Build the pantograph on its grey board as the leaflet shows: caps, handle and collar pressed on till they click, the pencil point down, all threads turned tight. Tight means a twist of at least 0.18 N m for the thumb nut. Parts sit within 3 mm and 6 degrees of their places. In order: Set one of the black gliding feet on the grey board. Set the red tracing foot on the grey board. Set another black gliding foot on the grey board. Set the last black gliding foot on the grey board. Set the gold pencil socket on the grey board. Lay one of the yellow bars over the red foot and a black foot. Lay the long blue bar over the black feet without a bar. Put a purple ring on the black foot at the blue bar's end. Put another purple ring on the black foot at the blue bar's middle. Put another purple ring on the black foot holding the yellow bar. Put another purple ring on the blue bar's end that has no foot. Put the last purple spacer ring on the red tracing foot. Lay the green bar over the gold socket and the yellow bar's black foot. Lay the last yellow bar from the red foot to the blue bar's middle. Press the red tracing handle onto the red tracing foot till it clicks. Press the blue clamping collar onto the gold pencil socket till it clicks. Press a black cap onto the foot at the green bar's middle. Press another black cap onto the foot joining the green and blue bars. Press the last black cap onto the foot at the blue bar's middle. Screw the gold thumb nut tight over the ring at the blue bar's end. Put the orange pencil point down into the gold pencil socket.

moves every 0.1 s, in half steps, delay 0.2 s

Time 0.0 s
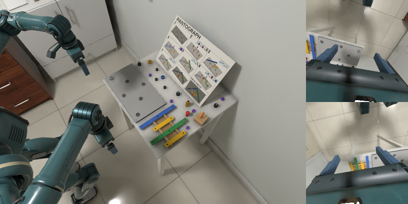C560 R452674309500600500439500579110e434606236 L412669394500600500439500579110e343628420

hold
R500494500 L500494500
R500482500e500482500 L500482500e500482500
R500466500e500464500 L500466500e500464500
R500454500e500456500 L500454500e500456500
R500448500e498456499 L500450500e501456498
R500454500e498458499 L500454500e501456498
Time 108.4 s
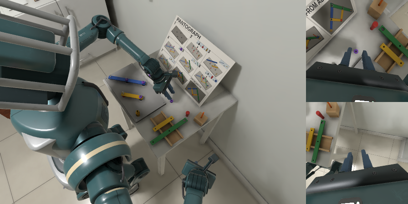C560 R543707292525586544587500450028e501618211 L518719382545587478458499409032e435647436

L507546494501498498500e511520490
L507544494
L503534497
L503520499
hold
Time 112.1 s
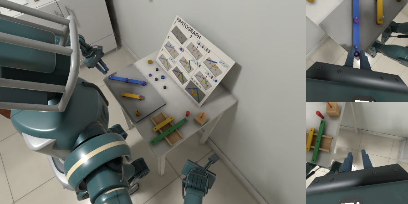C560 R543707292525586544587500450028e501619211 L426715423546586479458500409017e334638416

hold
hold
L511502496
L521504492
L526504491
L524504491
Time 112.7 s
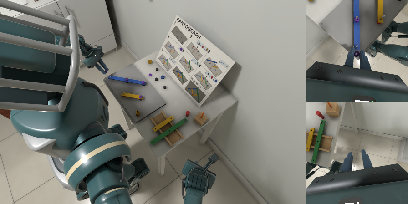C560 R543707292525586544587500450028e501619211 L427716423546586479458500409017e336638418

L518506493
L511508496
L504506500
L500504500
hold
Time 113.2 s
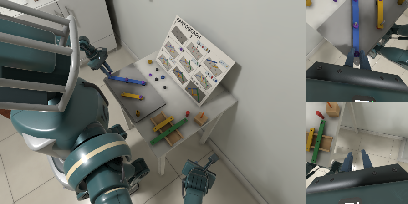C560 R543707292525586544587500450028e501619211 L432718421546586479458500409017e340638422

hold
hold
L500502500
L500504500
L500504500
L500506500
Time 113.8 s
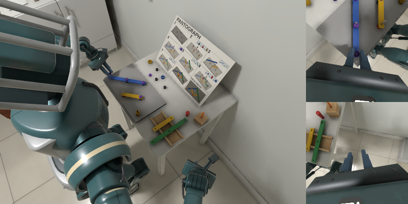C560 R543707292525586544587500450028e501619211 L432718421546586479458500409017e340638422

L500508500
L500510500
L500510500
L500510500
L499510502
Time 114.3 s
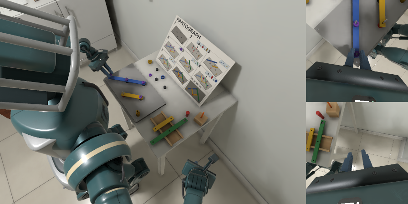C560 R543707292525586544587500450028e501619211 L432721421546586479458500409017e341638423

L499510502
L500510500
L500510500
L500500500
hold
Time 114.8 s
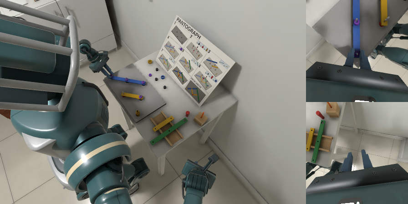C560 R543707291525586544587500451028e501618211 L432723421546586479458500409017e342638424

hold
hold
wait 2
L502502501
L503504499
hold
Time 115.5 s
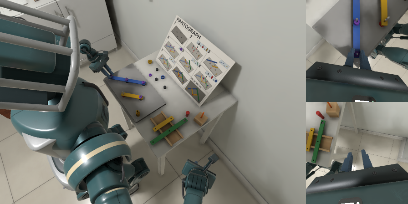C560 R543707292525586544587500451028e501619211 L432723421546586479458500409017e342638425

L501500503
hold
hold
L498500504502500501500
hold
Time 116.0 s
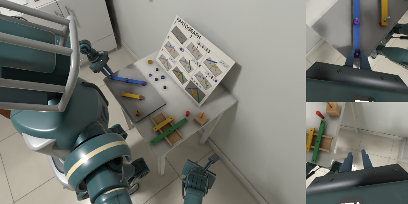C560 R543707291525586544587500450028e501619211 L432723421546586478458500409017e342638425

L499500502
hold
L500500500
hold
hold
hold
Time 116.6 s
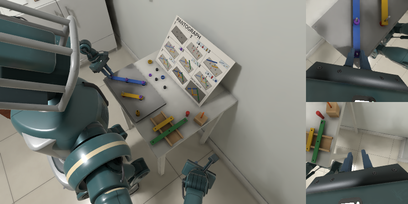C560 R543707292525586544587500450028e501619211 L432723421545587479458500409017e342638425

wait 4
L500502500
L500506500
L500506500
L500504500
hold
hold
R500500500500500500505 L500502500500500500510
hold
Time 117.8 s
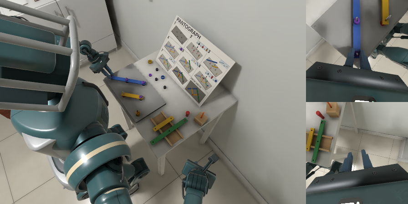C560 R543707291525586544587500450028e501619211 L432724421546587479458500409017e343638425

hold
hold
R494502513500498500500 L501488503
R486504537500496500500 L502464505500498500500
R475506568500492500500 L510448522500480500500
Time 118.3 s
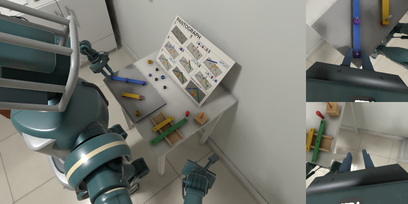C560 R543707292525586544587500451033e502619211 L432724421545587479458500409027e342638425

R463508595500488500500 L521448546500452500500
R456510612500486500500 L529452565500436500500
R455510618500486500500 L528458567500434500500e504508502
R454512617500486500500 L521468553498446499500
R454510617500486500500 L514478534498466499500
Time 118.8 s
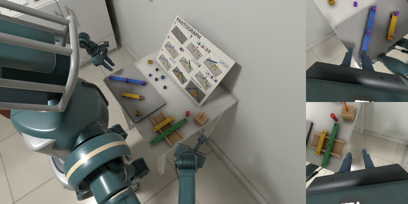C560 R534709315520586546592500460033e515649220 L437711432549587497493500400027e340638422

R453510619500484500500e539606617 L507488518500482500500
R452512621500484500500e530586626 L503496508500492500500
R451512618500484500500
R451512618500484500500
R451510618500486500500
